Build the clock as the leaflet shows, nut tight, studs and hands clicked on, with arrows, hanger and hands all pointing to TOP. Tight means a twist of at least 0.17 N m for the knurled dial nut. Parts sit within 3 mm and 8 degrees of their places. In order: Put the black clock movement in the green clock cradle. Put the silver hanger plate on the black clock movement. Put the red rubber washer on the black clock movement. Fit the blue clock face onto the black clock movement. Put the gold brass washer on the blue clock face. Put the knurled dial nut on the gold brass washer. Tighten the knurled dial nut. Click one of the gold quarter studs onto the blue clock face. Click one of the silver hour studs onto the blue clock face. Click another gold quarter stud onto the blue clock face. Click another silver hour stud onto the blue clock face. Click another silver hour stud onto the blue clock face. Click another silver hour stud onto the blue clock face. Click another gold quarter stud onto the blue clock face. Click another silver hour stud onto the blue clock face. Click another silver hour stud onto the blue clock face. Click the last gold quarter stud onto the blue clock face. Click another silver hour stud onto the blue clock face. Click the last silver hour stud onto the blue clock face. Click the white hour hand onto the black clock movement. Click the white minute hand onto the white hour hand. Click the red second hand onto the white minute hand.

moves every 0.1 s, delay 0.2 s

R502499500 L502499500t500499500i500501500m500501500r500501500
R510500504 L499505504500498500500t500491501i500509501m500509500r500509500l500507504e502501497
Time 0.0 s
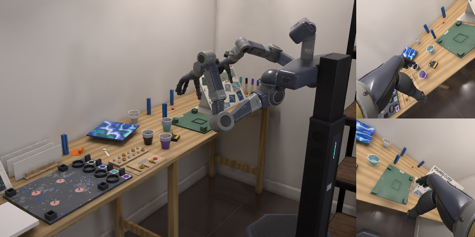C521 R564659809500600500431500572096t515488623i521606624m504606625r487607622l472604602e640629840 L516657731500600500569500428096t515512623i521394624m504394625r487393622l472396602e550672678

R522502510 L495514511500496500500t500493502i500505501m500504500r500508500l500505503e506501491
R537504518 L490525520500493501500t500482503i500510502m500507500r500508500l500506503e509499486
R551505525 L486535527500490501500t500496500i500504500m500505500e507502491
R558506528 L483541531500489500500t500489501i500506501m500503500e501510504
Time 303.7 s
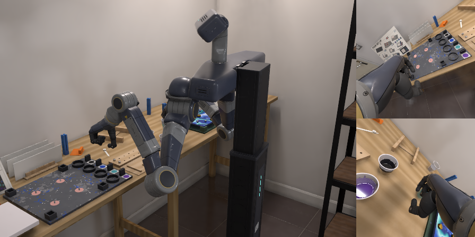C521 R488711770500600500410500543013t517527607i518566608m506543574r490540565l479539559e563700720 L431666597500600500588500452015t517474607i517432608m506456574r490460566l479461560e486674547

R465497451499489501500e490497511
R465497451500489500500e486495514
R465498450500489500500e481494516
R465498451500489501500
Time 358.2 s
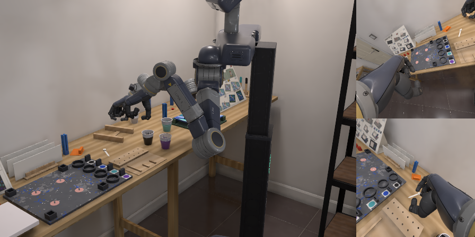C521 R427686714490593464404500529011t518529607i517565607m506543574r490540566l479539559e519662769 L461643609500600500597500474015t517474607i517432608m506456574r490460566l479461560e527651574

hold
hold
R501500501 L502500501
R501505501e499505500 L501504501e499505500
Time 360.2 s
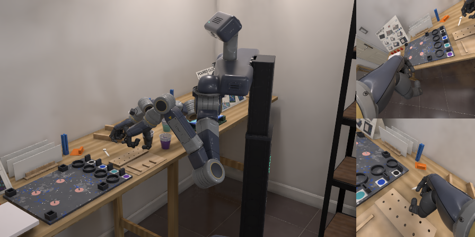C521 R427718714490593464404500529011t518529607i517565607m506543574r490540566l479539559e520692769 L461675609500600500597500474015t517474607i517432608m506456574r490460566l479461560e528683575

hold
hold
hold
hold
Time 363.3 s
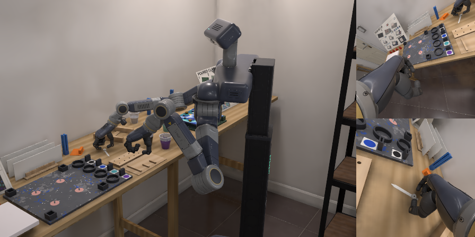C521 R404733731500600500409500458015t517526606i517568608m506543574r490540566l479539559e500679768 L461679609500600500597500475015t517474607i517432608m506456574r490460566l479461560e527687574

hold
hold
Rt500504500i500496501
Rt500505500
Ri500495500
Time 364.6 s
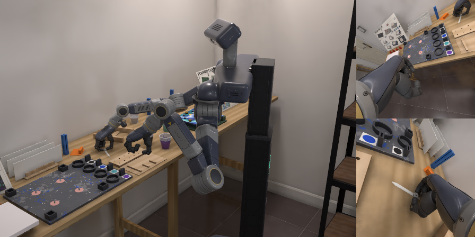C521 R404735732500600500409500458006t517531607i518560608m506543574r490540566l479539559e501680767 L461679609500600500597500475015t517474607i517432608m506456574r490460566l479461560e527687574

R502496500t500505498i501494498m500500497r500500497l501500497
R501492500500501500500m500500497r500500497l501501498
R501481501500504500500t500505498i501493497m500500497r500500497l501501498
R504469502500508500500m500500497r500500497l500500498
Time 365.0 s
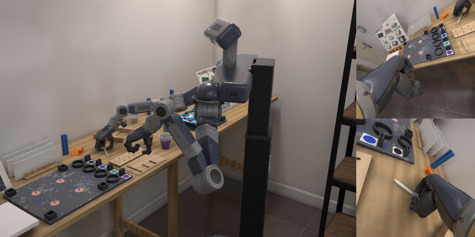C521 R404735732500600500409500458004t518533606i519559608m506543570r490540562l479539556e501680768 L461679609500600500597500475015t517474607i517432608m506456574r490460566l479461560e527687574

R515460511500516500500
R528458520500524500500m500500497r500501497l500500498e517496529
R540469530500528500500
R549484537500529500500
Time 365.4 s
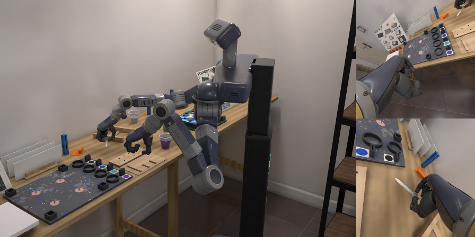C521 R408720735500600500403500476003t518533606i518559608m506543567r491540559l479540554e503678773 L461679609500600500597500474015t517474607i517432608m506456574r490460566l479461560e527687574

R552493539499529499500m500501498r499501499l500501499
R553495539499528499500e537516517
R553496539500528499500e536514514
R553496539501528499500m500501499r500502499l500501499e535514509
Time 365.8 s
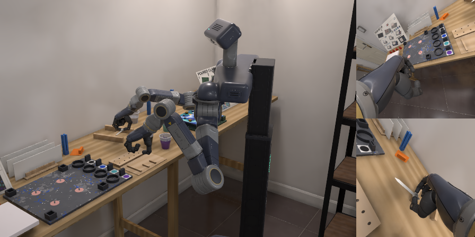C521 R429713750499600499402499519004t518533606i518559608m506544564r490541557l479541552e518684785 L461679609500600500597500475015t517474607i517432608m506456574r490460566l479461560e527687574

R553496539500528498500e534514505
R553495540500529498500e533513502
R554496540500529498500e532512501
R554496539500528498500e532511500
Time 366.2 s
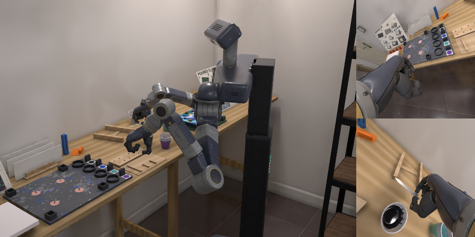C521 R452711768499600499419499559004t518533606i518559608m506545563r490543556l478542551e534690789 L461679609500600500597500475015t517474607i517432608m506456574r490460566l479461560e527687574

R553496539500528499500e531510497
R553496539500528499500e530508496
R553496539500528498500e529506496
R553495539500529498500e531493507
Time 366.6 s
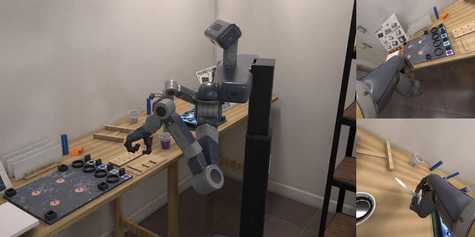C521 R475709785499600500452500588004t518533606i518559608m506545563r490543556l478542551e550696789 L461679609500600500597500475015t517474607i517432608m506456574r490460566l479461560e527687574

R553496539500529499500e541465528
R553496539500528499500e547450534
R554495540500528498500e545454522
R553495539499529499500e541463510
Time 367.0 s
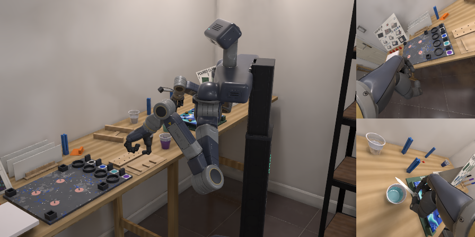C521 R498707802499600500494500600004t518533606i518559608m506545563r490543556l478542551e566691793 L461679609500600500597500475015t517474607i517432608m506456574r490460566l479461560e527687574

R552495538499529500500t499504498e539463505
R550496537500527499500e536460503
R543505531500524499500e528465500
R533516523500521500500e517471500
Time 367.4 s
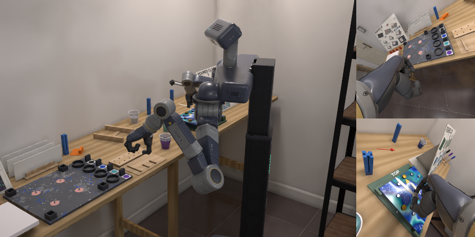C521 R521705820500600500537500593004t518533606i518559608m506545563r490543556l478542551e586673799 L461679609500600500597500475015t517474607i517432608m506456574r490460566l479461560e527687574

R518520513500515500500e506482502
R506519504500509499500e497489505
R501512500
R500504499501501500500
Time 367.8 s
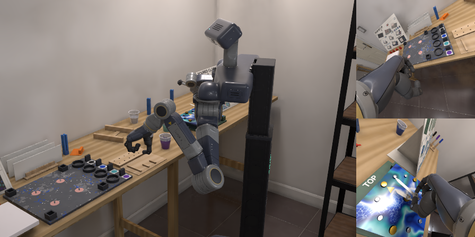C521 R533712828500600499561501579004t517533606i518559608m506545563r490543556l478542551e594660799 L461679609500600500597500475015t517474607i517432608m506456574r490460566l479461560e527687574

hold
R501499499
hold
hold
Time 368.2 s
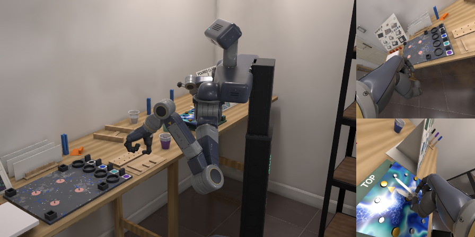C521 R533714828500600500563500578004t517533606i518559608m506545563r490543556l478542551e593659800 L461679609500600500597500475015t517474607i517432608m506456574r490460566l479461560e527687574

hold
hold
Ri502492496
hold
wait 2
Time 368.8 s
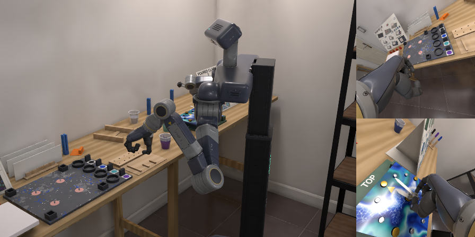C521 R533714828500600500563500578004t517533606i519559608m506545563r490543556l478542551e593659800 L461679609500600500597500475015t517474607i517432608m506456574r490460566l479461560e527687574

hold
hold
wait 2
R500499499501497500500e502495500
R500499499503492501500e505484500
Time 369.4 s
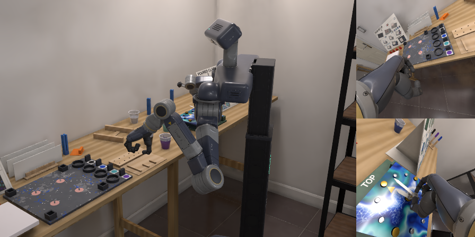C521 R533714828500600500563500578004t517533606i519559608m506545563r490543556l478542551e593659800 L461679609500600500597500475015t517474607i517432608m506456574r490460566l479461560e527687574

R501500499504488501500e510476499
R501500499505487501500e511475498
R500499499504489501500e509482497
R500501500502495501500
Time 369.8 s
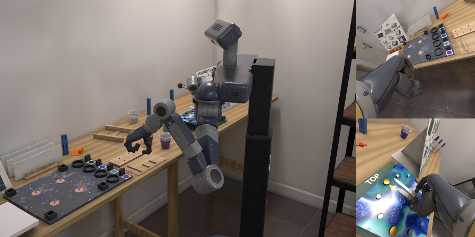C521 R532714828499600505552496586004t517533606i519559608m506545563r490543556l478542551e595653800 L461679609500600500597500475015t517474607i517432608m506456574r490460566l479461560e527687574

R501503500
R501505500
R501505500
R501505499
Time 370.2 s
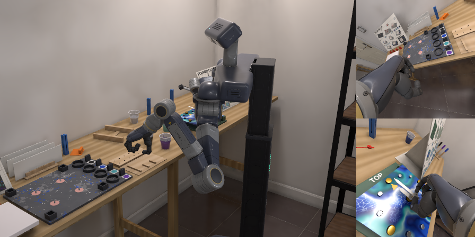C521 R532715828498600508546494589004t517533606i519559608m506545563r490543556l478542551e598649799 L461679609500600500597500474015t517474607i517432608m506456574r490460566l479461560e527687574

R501505499
R501506499e499500501
R500505500
hold
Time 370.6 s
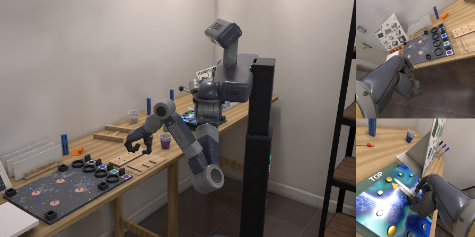C521 R533717828498600508546494589004t517533606i519559608m506545563r490543556l478542551e598651799 L461679609500600500597500475015t517474607i517432608m506456574r490460566l479461560e527687574

hold
hold
R501499499
R501497499
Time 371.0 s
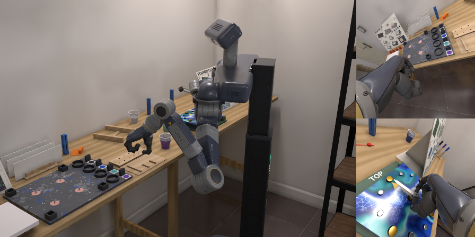C521 R532718828498600508546494589004t517533606i519558607m506545563r490543556l478542551e597650799 L461679609500600500597500475015t517474607i517432608m506456574r490460566l479461560e527687574

hold
R500499499
R500501499
R500503499
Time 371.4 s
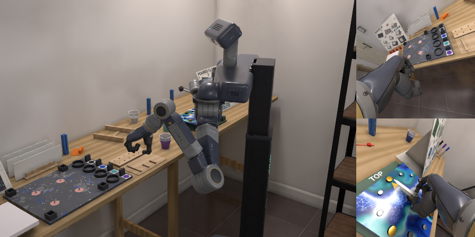C521 R532717828498600508546494589004t517533606i519558607m506545563r490543556l478542551e597650799 L461679609500600500597500475015t517474607i517432608m506456574r490460566l479461560e527687574

R500503499
hold
hold
R500499499
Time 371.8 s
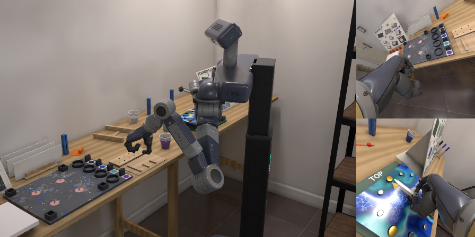C521 R532718828498600508546494589004t517533606i519558607m506545563r490543556l478542551e597651799 L461679609500600500597500475015t517474607i517432608m506456574r490460566l479461560e527687574

R500497499t500503499
R501498500
hold
R501501500 L501500499
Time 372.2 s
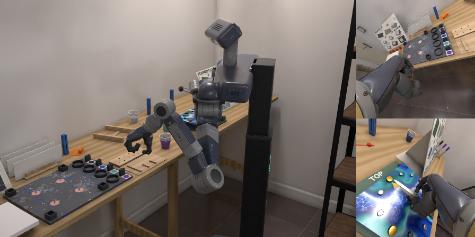C521 R532718828498600507546494589004t517533606i519558607m506545563r490543556l478542551e597651799 L461679609500600500597500475015t517474607i517432608m506456574r490460566l479461560e527687574

R501503500
R501503500
R501502500
hold
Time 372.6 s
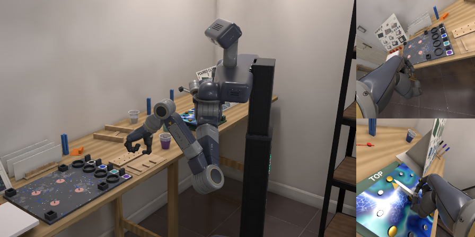C521 R532718828498600508546494589004t517533606i519558607m506545563r490543556l478542551e597651799 L461679609500600500597500475015t517474607i517432608m506456574r490460566l479461560e527687574

hold
hold
R501501499
R501503499
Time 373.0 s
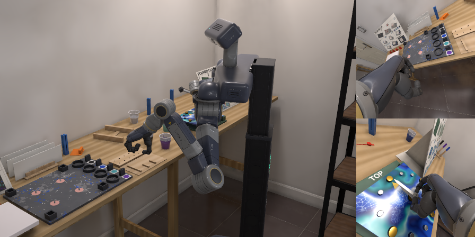C521 R532719829498600508546494589004t517533607i519558607m506545563r490543556l478542551e597651799 L461679609500600500597500475015t517474607i517432608m506456574r490460566l479461560e527687574

R501500500t501504498
R500497500
hold
R501498499
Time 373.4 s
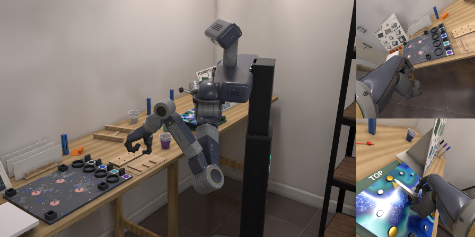C521 R533719829498600508546494589004t517533607i519558607m506545563r490543556l478542551e597652799 L461679609500600500597500475015t517474607i517432608m506456574r490460566l479461560e527687574

hold
hold
R500501500
R500502500
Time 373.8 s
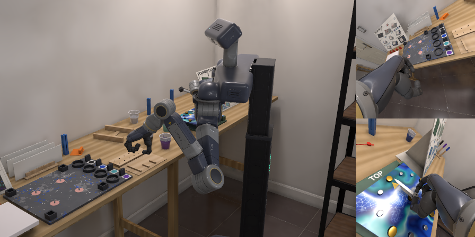C521 R533718828498600508546494589004t518533607i519558607m506545563r490543556l478542551e597651799 L461679609500600500597500475015t517474607i517432608m506456574r490460566l479461560e527687574

R501503499
R501504499
hold
hold
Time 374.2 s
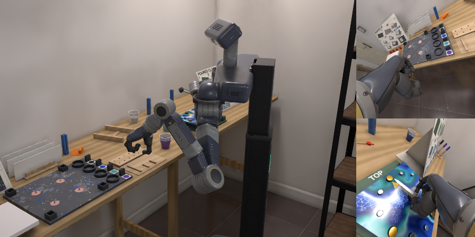C521 R533719828498600508546494589004t518533607i519558607m506545563r490543556l478542551e597652799 L461679609500600500597500475015t517474607i517432608m506456574r490460566l479461560e527687574

hold
Rt500502499i500497498
Rt500500501i500499500
Rt500498500i500501500
